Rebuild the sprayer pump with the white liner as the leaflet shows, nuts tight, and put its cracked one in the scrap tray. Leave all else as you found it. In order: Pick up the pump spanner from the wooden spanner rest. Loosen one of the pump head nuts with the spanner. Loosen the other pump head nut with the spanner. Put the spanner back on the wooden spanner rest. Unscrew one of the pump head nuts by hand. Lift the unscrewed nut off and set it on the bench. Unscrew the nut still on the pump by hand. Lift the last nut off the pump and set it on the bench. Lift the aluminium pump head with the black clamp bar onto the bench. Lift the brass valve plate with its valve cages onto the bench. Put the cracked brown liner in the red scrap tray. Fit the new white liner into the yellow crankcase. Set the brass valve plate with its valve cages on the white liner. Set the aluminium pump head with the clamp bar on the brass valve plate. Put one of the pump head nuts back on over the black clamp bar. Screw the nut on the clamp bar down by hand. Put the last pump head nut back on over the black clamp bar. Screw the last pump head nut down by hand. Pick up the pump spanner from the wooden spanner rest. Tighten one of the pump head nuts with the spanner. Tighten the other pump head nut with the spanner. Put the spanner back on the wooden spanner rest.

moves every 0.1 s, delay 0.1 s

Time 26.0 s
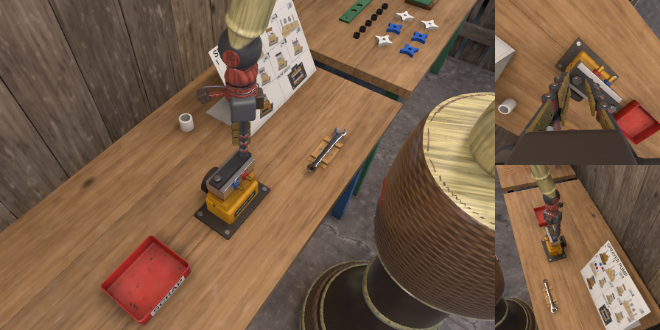C553 R493673394500600500513500401027e529506380

hold
hold
hold
R501505500
R502511499
R502513499
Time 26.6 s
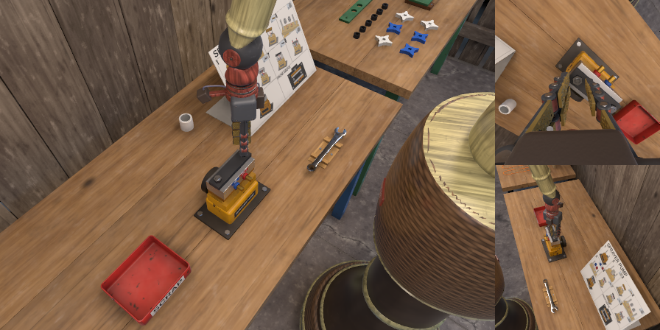C553 R493674394500600500513500401027e529507380

R500509500500500500485
R501504500
hold
hold
hold
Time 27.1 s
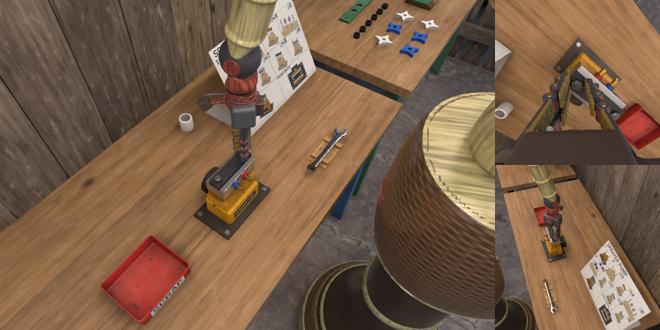C553 R493678394501600500513499401023e526510381

hold
hold
R501498499500500500494
R501498499500496500500
R501498499500476500500
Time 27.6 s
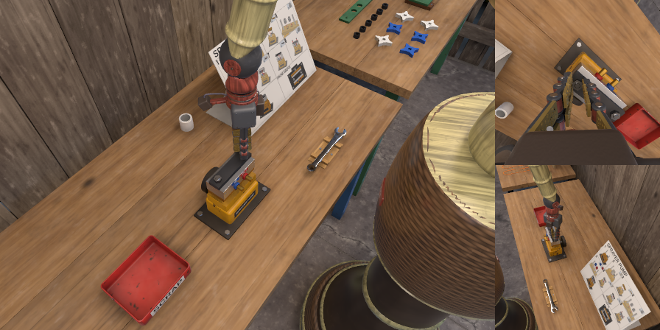C553 R493678394501600500513500401016e526510381

R501498499500454501500
R501498499500441501500
R501498499500439500500
R501498499500438500500
R501498499500438500500
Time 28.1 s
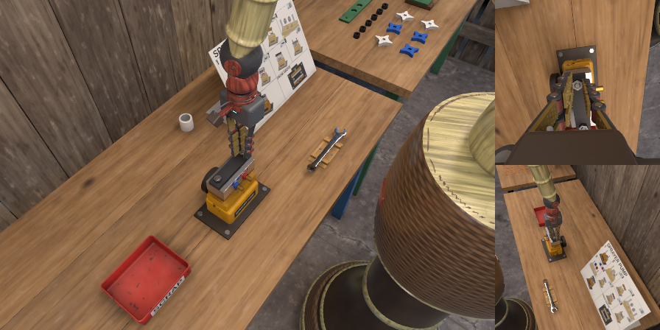C553 R493678394500600500582500442016e526510381

R501498499500438500500
R502498498500438500500
R502498498500438500500
R502498498500438500500
R502498498500438500500
